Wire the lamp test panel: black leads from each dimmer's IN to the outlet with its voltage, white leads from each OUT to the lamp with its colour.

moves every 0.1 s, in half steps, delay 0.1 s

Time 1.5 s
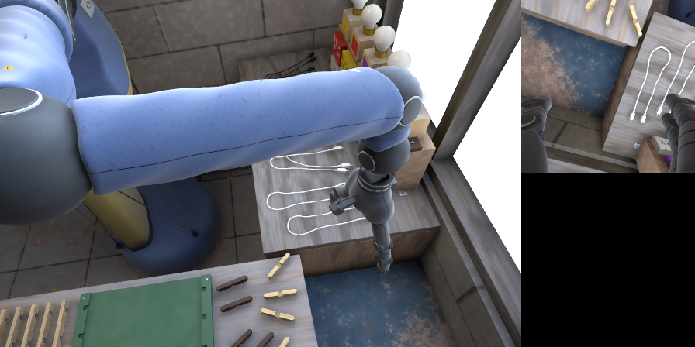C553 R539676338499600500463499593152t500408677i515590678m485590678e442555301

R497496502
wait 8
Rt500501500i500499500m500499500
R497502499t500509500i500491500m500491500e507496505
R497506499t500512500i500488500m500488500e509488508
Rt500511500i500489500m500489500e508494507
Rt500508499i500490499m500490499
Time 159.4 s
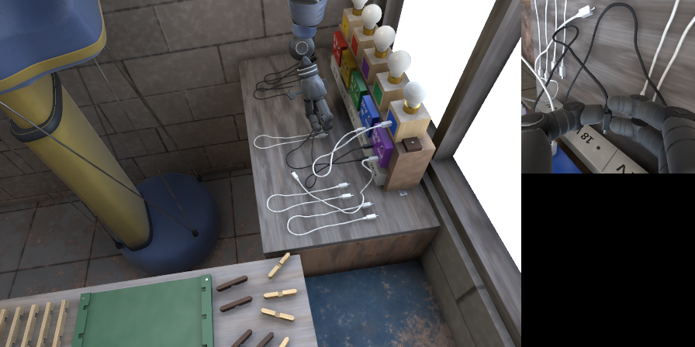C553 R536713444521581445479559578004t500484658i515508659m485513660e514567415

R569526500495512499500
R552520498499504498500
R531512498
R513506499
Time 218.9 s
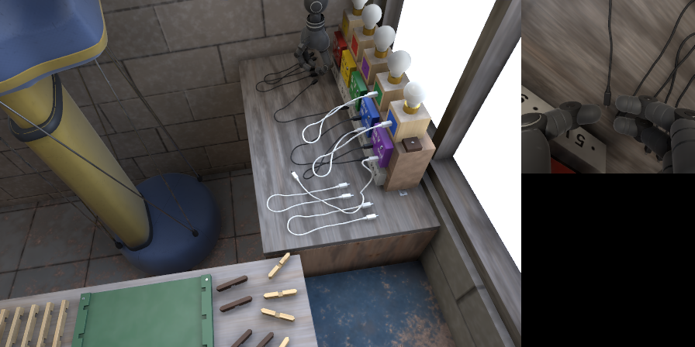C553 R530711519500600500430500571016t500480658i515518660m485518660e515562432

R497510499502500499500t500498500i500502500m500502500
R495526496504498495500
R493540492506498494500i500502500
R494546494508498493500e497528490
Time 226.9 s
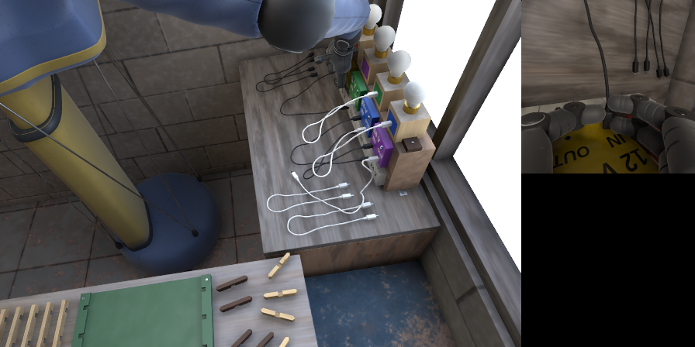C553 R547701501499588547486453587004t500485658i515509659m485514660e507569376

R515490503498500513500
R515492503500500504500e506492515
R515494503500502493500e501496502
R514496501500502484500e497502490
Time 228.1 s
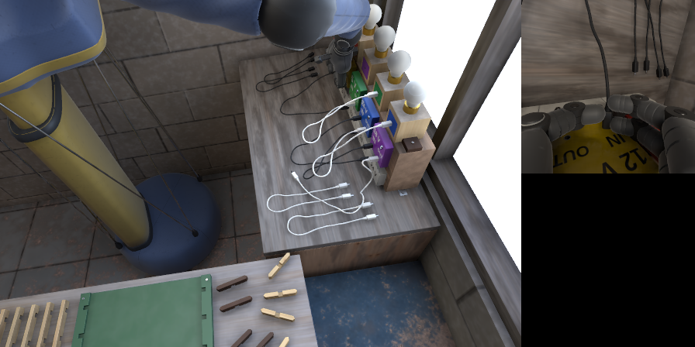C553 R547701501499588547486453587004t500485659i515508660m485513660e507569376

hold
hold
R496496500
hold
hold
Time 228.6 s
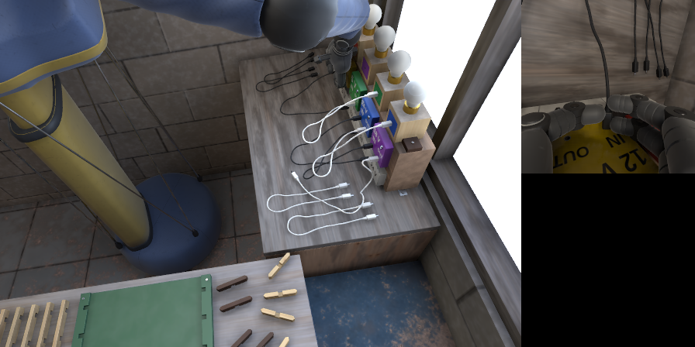C553 R547701501499588547486453587004t500485658i515508660m485513660e507568375

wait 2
Rt500516490i500488493m500487493
Rt500506495i500498497m500495496
Rt500496500i500509500m500504499
Rt500493501i500512501m500507500
Rt500493501i500512501m500507500
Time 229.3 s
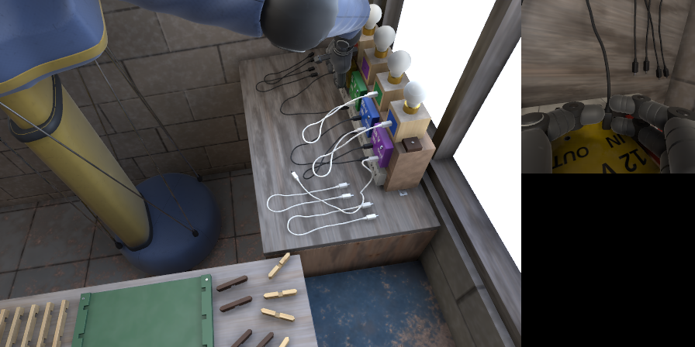C553 R547701501499588547486453587009t500483658i515512659m485516660e507568375

Ri500507501
Rt500499500i500502500m500502500
hold
R501496502m500499500
R508496502
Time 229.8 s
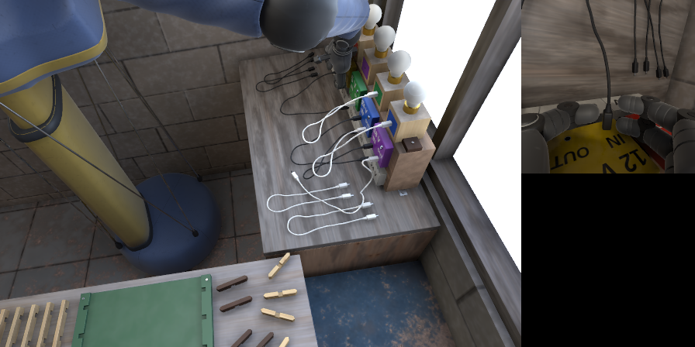C553 R547701501499588547486453587021t500478659i515521660m485521660e507568375

R504494500
R494492497
R487482494
R485468490
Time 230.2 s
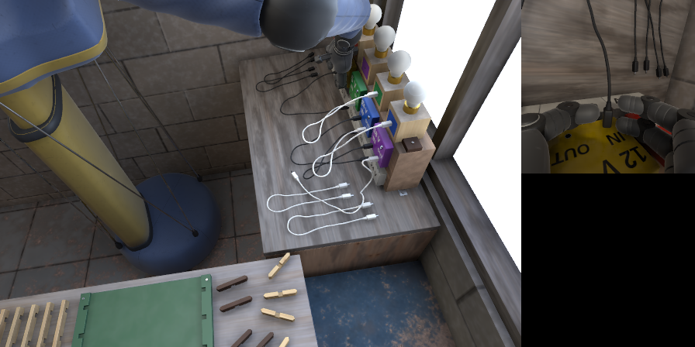C553 R547701501499588547486453587021t500478659i515521660m485521660e507568375

R479450500497500499500
R471438517495498499500e506464503
R464450550486492499500e520482551
R463480584472486500500e530518608
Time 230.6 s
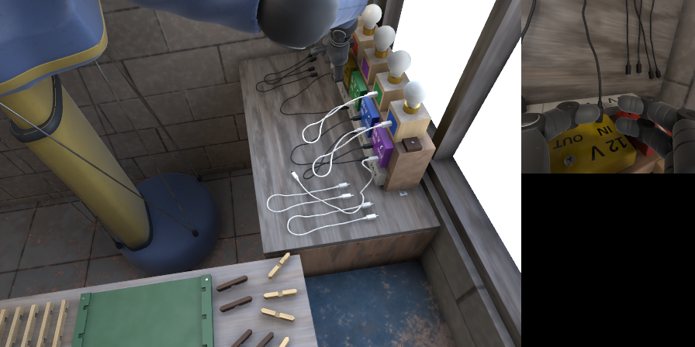C553 R542690502500589545485456588020t500478659i515521660m485520660e508562376

R469514594464484498500e531548651
R477538585461484497500e521560661
R482550573461484497500e509562661
R486560564465484495500e500562664
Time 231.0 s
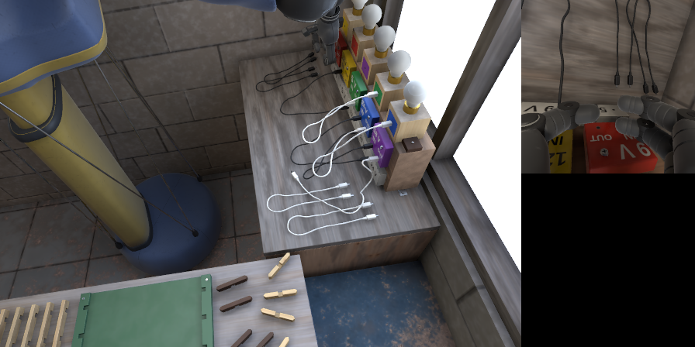C553 R537693518497597525475475594020t500478659i515521660m485520660e512570399

R490570559468484493500e490558663
R490566547475490493500e485540631
R492550534485494495500e487524593
R497528518e492514551
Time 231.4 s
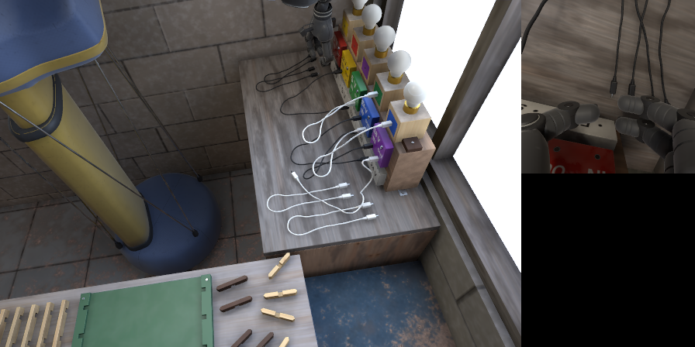C553 R536707529498600503465497594020t500478659i515521660m485520660e511580429

R497510506
R499500498499500498500
hold
hold
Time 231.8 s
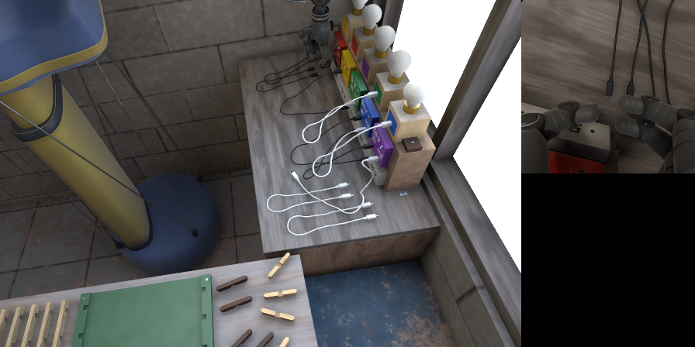C553 R536711531500600500464500593020t500478659i515521660m485520660e511582435

R491506501
R483516498501502497500
R475530493503502494500
R469540490504502491500
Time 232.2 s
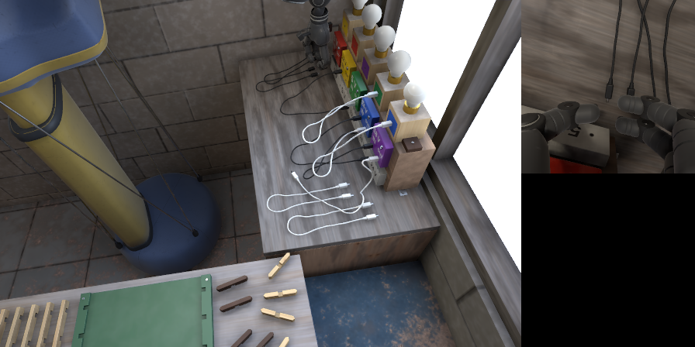C553 R534714531501600500465500593020t500478659i515521660m485520660e510584434

R472542491502502492500
R483534498501502495500
R491526501
R496516500
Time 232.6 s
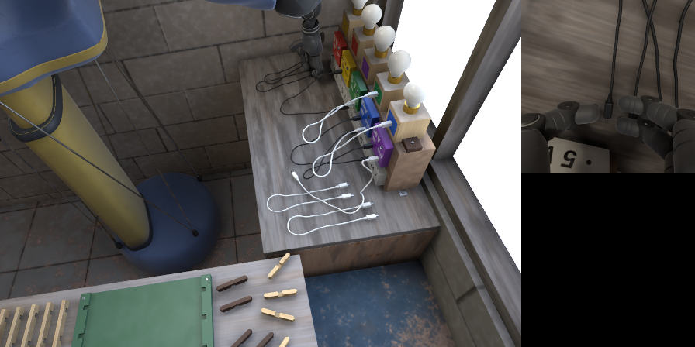C553 R530723530506600502466500594020t500478659i515521660m485520660e508590432

R499506494502504499500
R499500487502508499500
R501500478500510500500
R504500475500514500500
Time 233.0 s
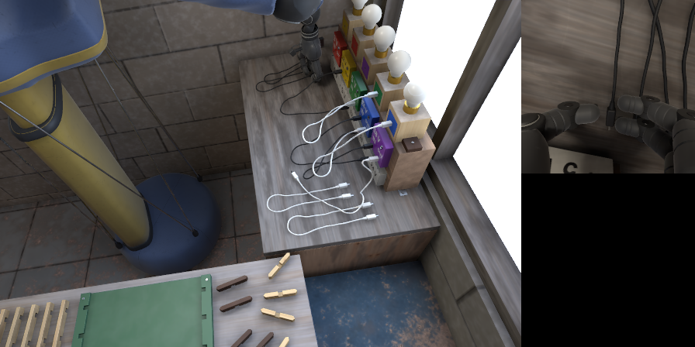C553 R530725528506600502469500595020t500478659i515521660m485520660e508591429

R504500475500514500500e501500481
R502500480500512500500
R501500490500508500500
R499504498m500501501
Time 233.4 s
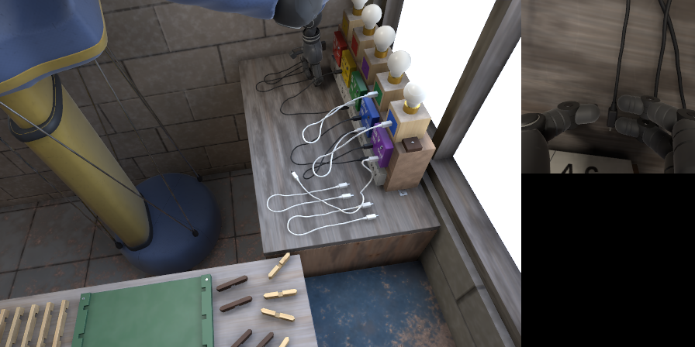C553 R531725523506600502478499597020t500478659i515521660m485520660e508590426

R497506502
R496504505
R496502505
hold
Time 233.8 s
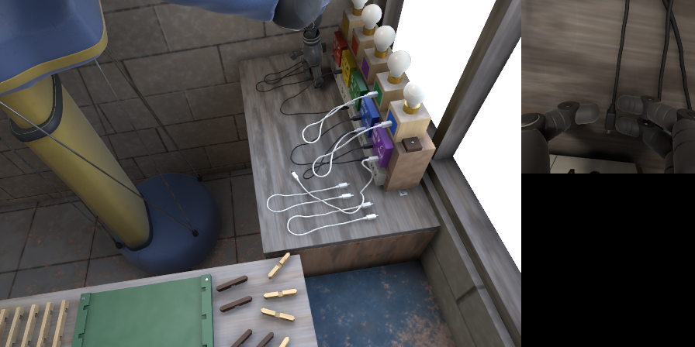C553 R531726523506600502479499598020t500478659i515520660m485521660e508591426

hold
R497500502t500505500i500496501m500494500
R496498505
R497498506i500496501
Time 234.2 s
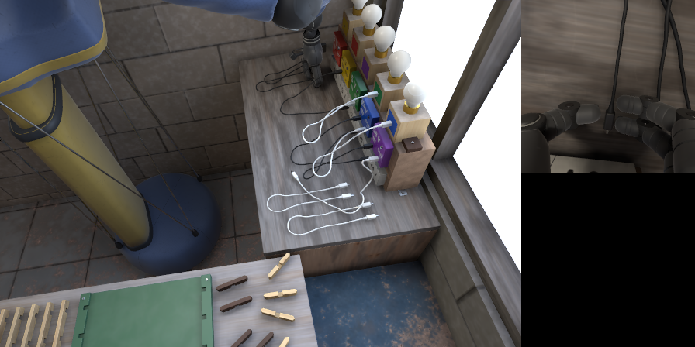C553 R531726524506600502479499598016t500480659i515518659m485519661e508592426

Rt500504500i500496501m500494500
R498498504i500496501m500494500
Rt500498500i500496501m500499500
Ri500495500
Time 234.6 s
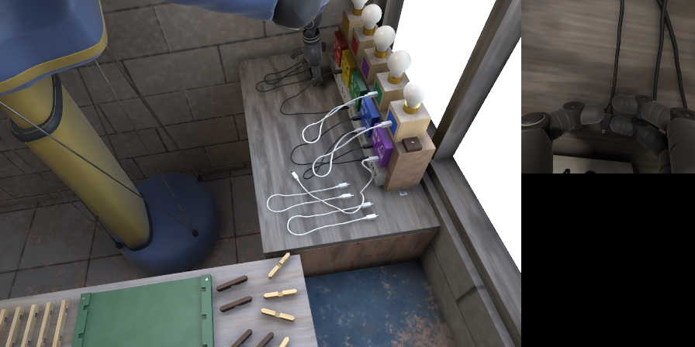C553 R531726525506600502479499598007t500484659i515514660m485513661e508592427

Ri500495500m500501499
Ri500495500
Ri500495500
Ri500495500
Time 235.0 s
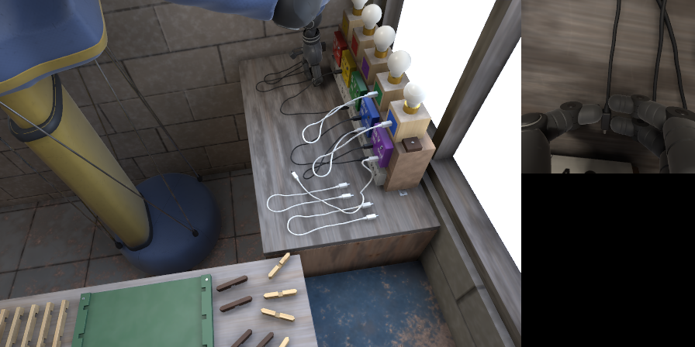C553 R531726525506600502479499598008t500481659i515509660m485514661e508592427

Ri500498500
Rt500508496i500496497m500494497
Rt500515492i500491494m500488494
Rt500520488i500486491m500484491
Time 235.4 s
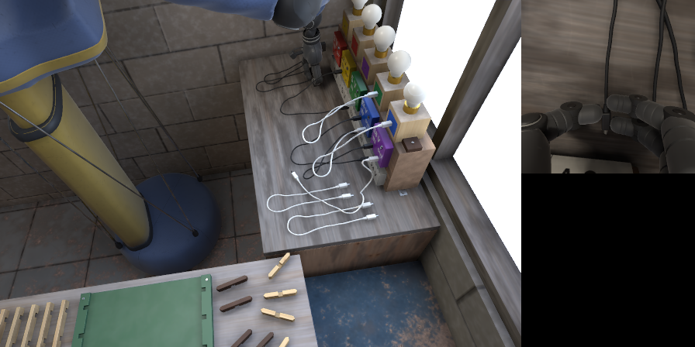C553 R531726524506600502479499598005t500483658i515507660m485513660e508592427

hold
Rt500518489
hold
Rt500517490i500486493m500486493
Rt500513492i500489494m500489494
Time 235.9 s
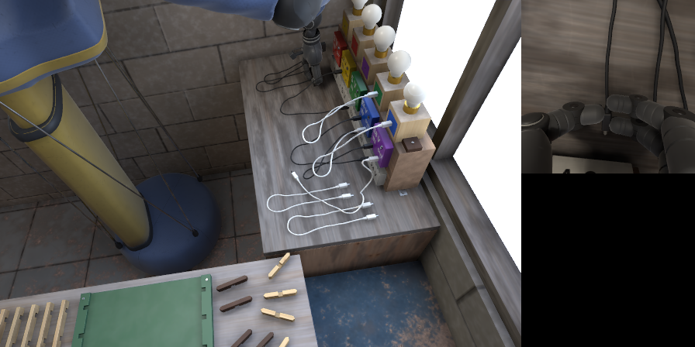C553 R531726524506600502479499598004t500484658i515507659m485513660e508592427

Rt500513493m500489495
R497498499i500489494
R495490499
R491478496
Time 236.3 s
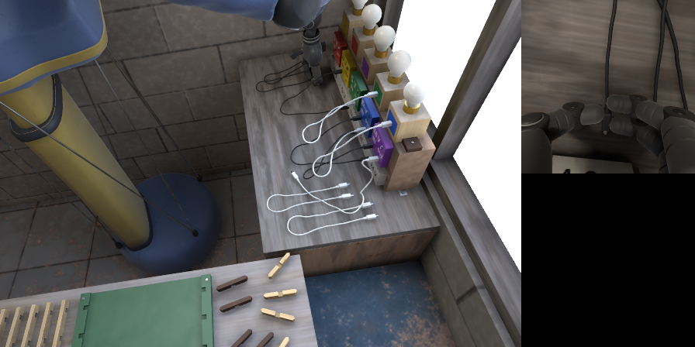C553 R530726524506600502479499598004t500484658i515507660m485513660e508592427

R486452492
R478430485
R472412475496500500500t500514492i500488494m500488494e515454470
R467406463491500501500t500516491i500487493m500486493e516446475
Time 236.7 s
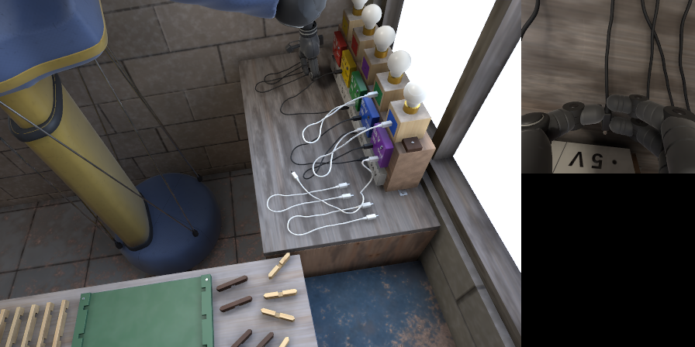C553 R526713521507600501479500598004t500484658i515507660m485513660e510585420

R467410450483502498500t500518489i500485491m500485492e515446489
R467420438473502497500t500519488m500484491e516432516
R473436428463502496500e519402558
R482448420456504495500i500485491e516382592
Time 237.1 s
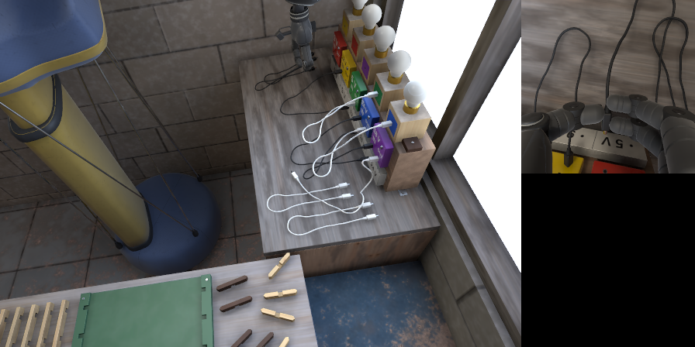C553 R521698509509599489480513597003t500484659i515507660m485513660e513575419

R498466411449504495500e505392617
R516484408448504493500e493412629
R538502409452504493500e484438629
R553514412458504494500e477458624
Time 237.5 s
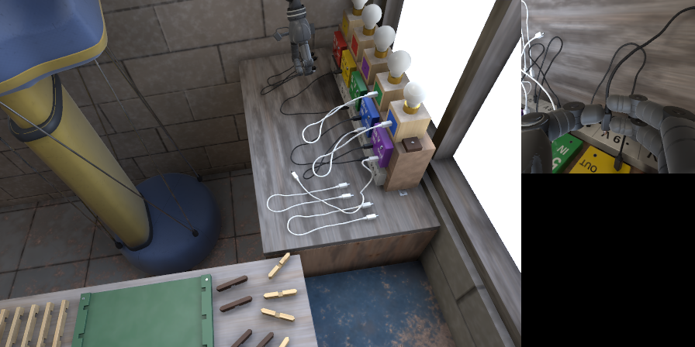C553 R523693486513587452484549586003t500484659i515507660m485513660e514549445

R569522423468502497500e479486595
R578524439480502498500e486512552
R571524459490500499500
R561522479
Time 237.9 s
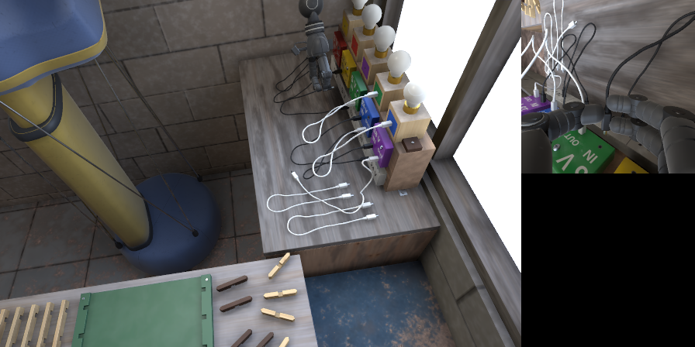C553 R538699472512578439486562577003t500484659i515507660m485513660e511549457

R544510493
R522504499499500498500
R507500500
R501498502
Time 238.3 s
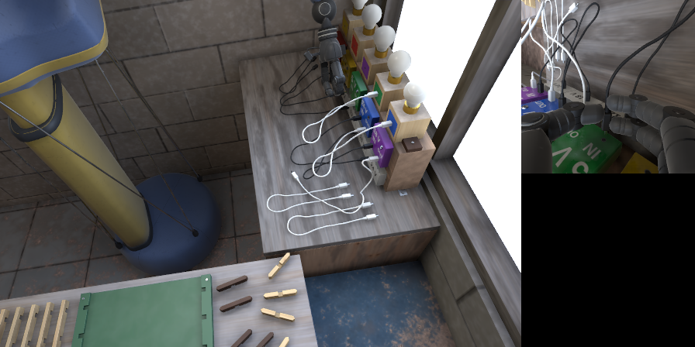C553 R545701471512578438486563576003t500484659i515507660m485513660e511551458

hold
hold
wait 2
R500498500
R503498501501498497500
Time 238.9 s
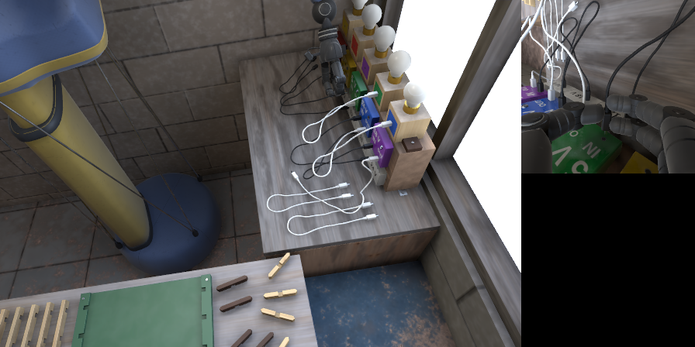C553 R545701471513578438486563576003t500484659i515507660m485513660e511552458

R506498499500498496500
R508498498500498496500
R509498499
R510498501
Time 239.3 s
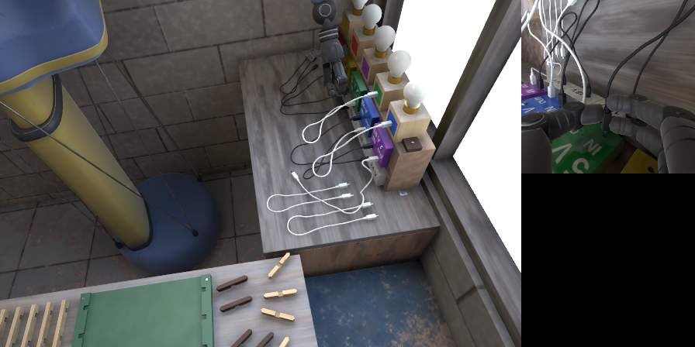C553 R547702471515577438486563576003t500484659i515507660m485513660e511552458

R508498502
R508496502
R511496503
R514496504
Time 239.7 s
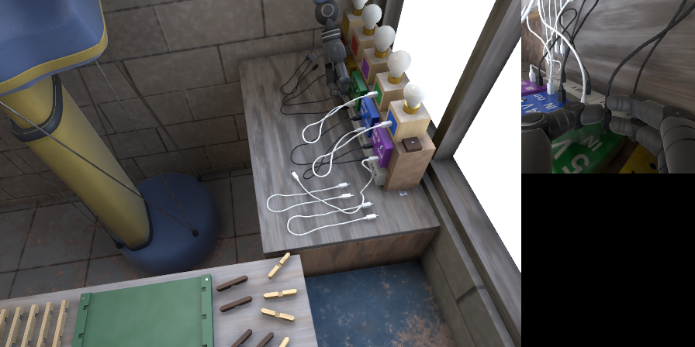C553 R549702471515577438486563576003t500484659i515507660m485513660e511552458

R514494504
R516494504
R515496503
hold
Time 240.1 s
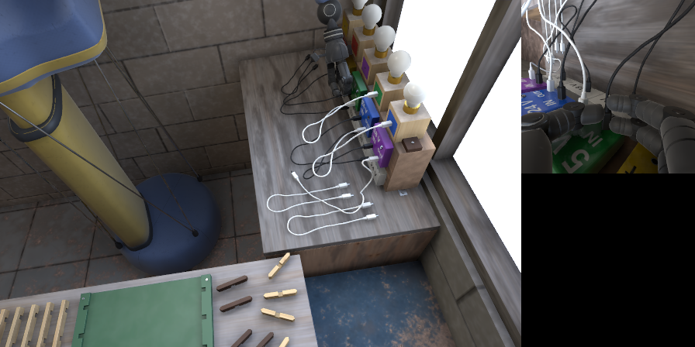C553 R550702471515577438486563576003t500484659i515507660m485512660e511553459

R511494503
hold
hold
hold
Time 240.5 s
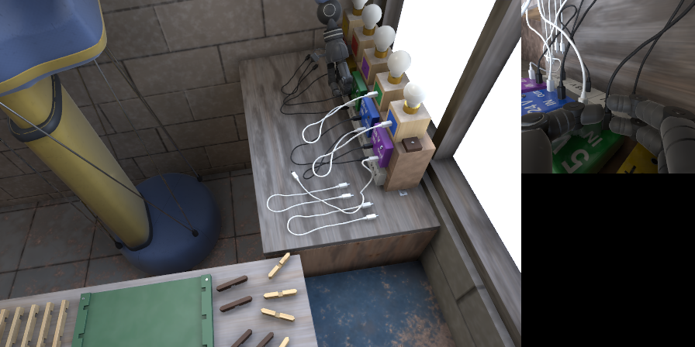C553 R550702471515577438486563576003t500484659i515507660m485512660e511553459

R498498501
hold
hold
hold
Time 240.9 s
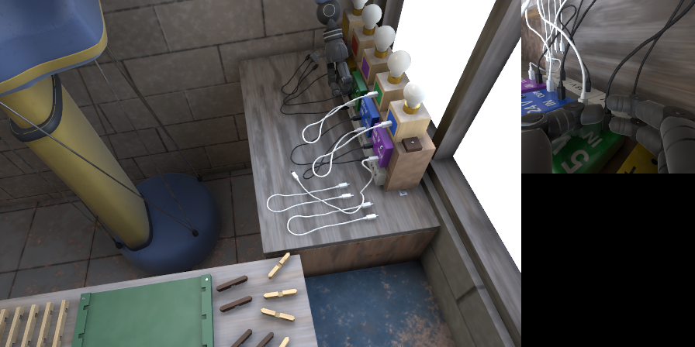C553 R550702471516577438487563576003t500484659i515507660m485512660e511553459

R496496500
hold
hold
hold
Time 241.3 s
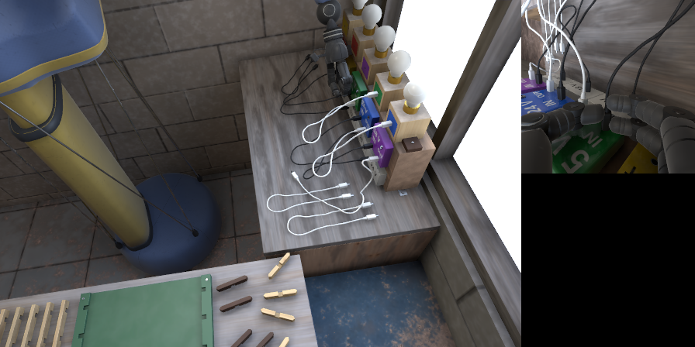C553 R550702471516577438487563576003t500484659i515507660m485512660e511553458

hold
Rt500514492i500491494m500489494
Rt500504497i500502498m500498498
Rt500497500i500510500m500505500
Rt500496500i500511501m500506500
Rt500496500i500510501
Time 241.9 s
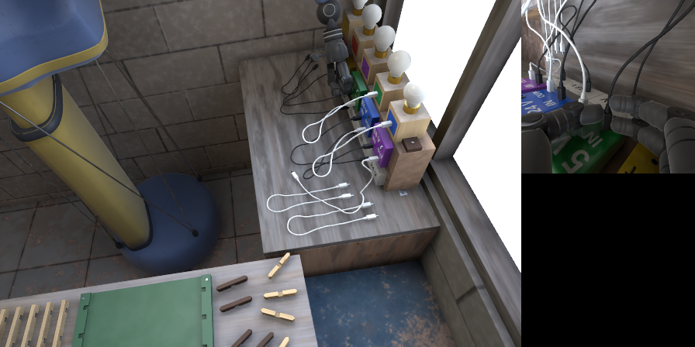C553 R550702471516577439486563576011t500482659i515515660m485516660e511553458

R498496501i500504501m500503500
Rt500499500i500501500m500501500
Rt500501500i500499500
R501496502t500501500m500499500
R504496502
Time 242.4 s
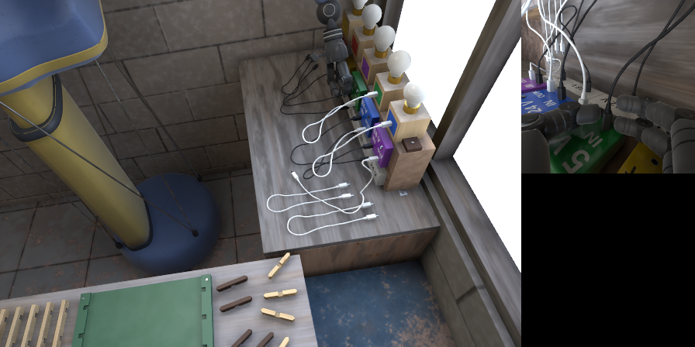C553 R550702471516577438486563576017t500480659i515519660m485519660e511553458

R499494503
R490490503
R484478509
R479466516
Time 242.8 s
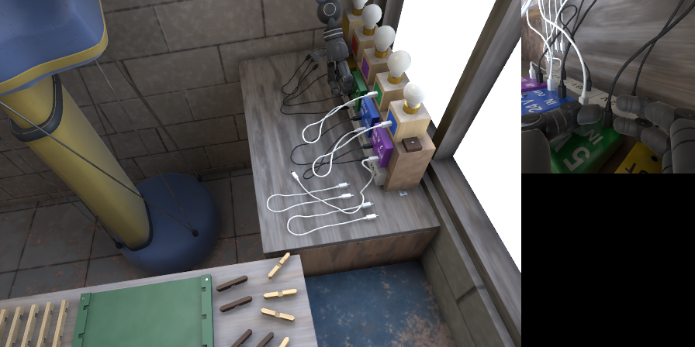C553 R550701472516577438486563576015t500481659i515518660m485518660e511552458

R473448534500498500500
R465434552503496501500
R460438576508492502500
R460454590513488506500e492462523
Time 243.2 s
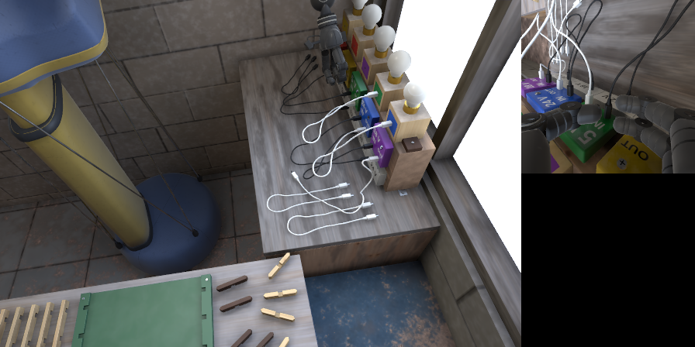C553 R545691478517578440485562577015t500481659i515518660m485518660e511544460

R462472603518482508500e491468524
R466486609522478510500e495478512
R467500607526474513500e500494500
R473502605527472515500e501492495
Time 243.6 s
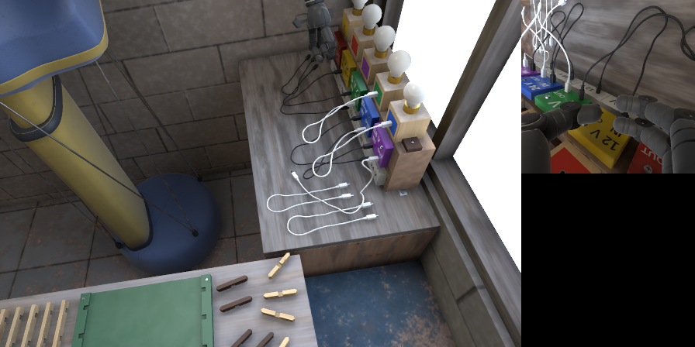C553 R537685503520587455469549581015t500481659i515518660m485518660e510535463

R471522602528472516500e501510495
R477532601528472516500e508540482
R484550592523474517500e511574480
R491568584521476516500e501580495
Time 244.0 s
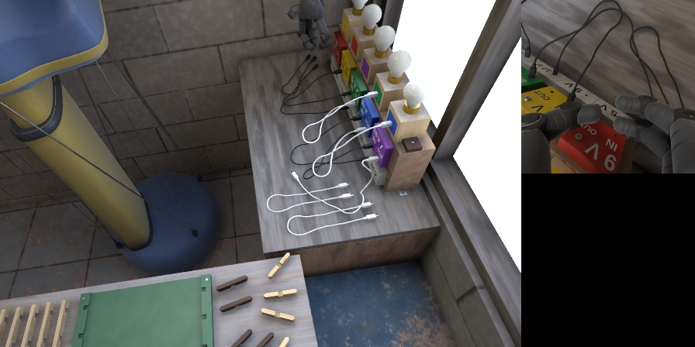C553 R532691525516596476448529580015t500481659i515518660m485518660e510542462

R493582573517480513500e493578516
R496578562512486509500e486570524
R498560545509492504500e486554529
R494544526e490546522
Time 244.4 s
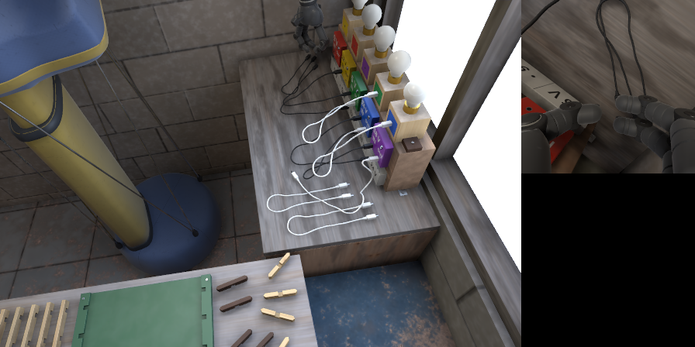C553 R531707540509599487436516575015t500481659i515518660m485518660e508556468

R498518513
hold
R499500498
hold
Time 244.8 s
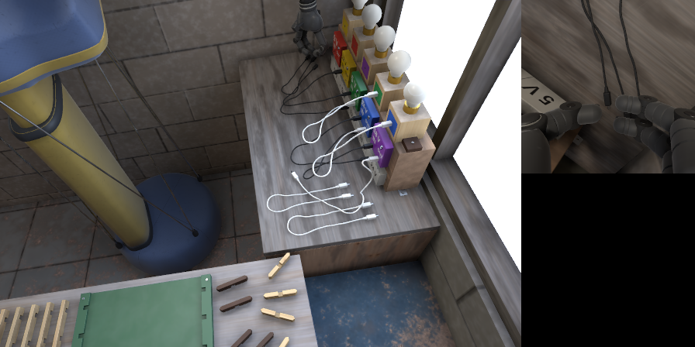C553 R531711543510599488436515575015t500481659i515518660m485518660e507558469

hold
hold
R498510497506498503500t500497500i500502500m500503500
R499522491512498505500
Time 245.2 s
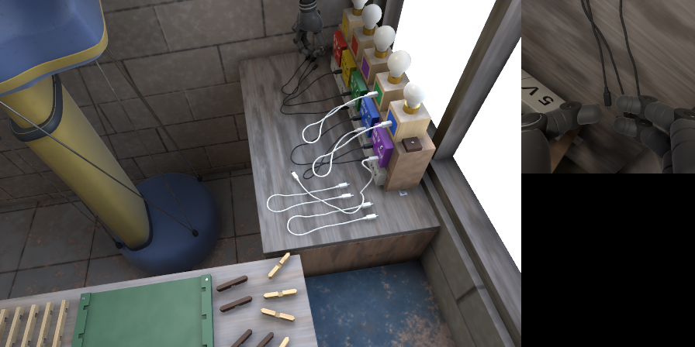C553 R531712543509599490435513575016t500480659i515518660m485518660e508559467

R501538486517496506500t500498500i500502500
R501544486522496506500
R500540488516496504500
R499532494511498503500
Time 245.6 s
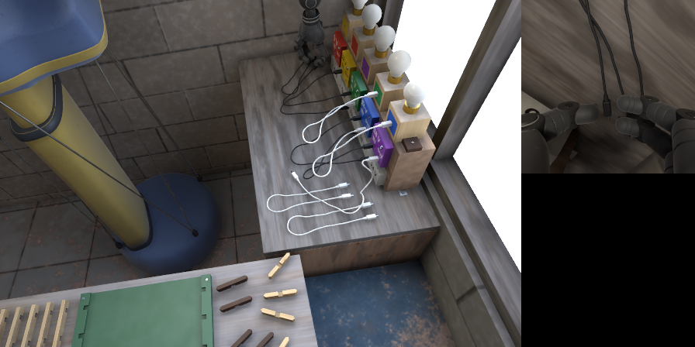C553 R532721540505600503433501574020t500478659i515520660m485521660e511565455

R497520502
R498512501e497512506
R499506498500502500500
R503500489499504498500
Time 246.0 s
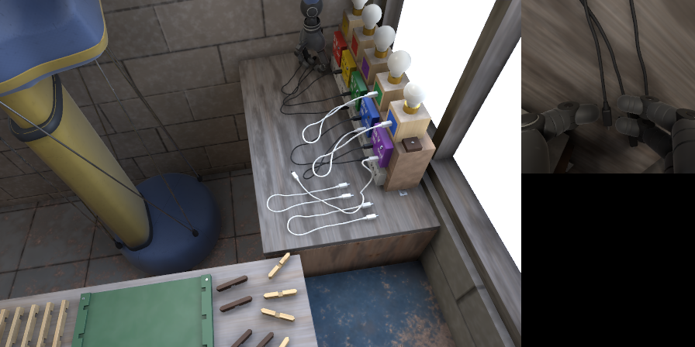C553 R532725540504600505433499574020t500478659i515520660m485521660e510568454

R506500483499506498500e501514481
R506498483500508500500e501522474
R504500484500508500500e500524477
R505498488e500522484
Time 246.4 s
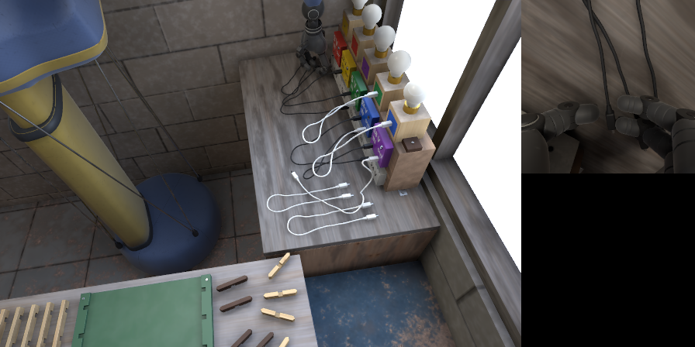C553 R533725537505600504437499577020t500478659i515520660m485521660e511569451

R499502498
R498504504
R497504506500498500500
R497502506
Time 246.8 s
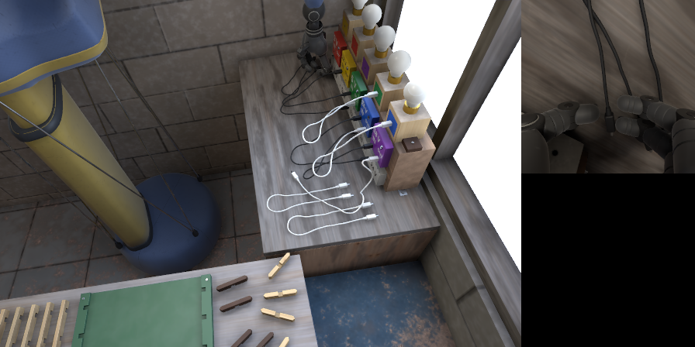C553 R534726536505600504437500578020t500478659i515520660m485521660e511572449

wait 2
Ri500502501
hold
Ri500503501
R500494504
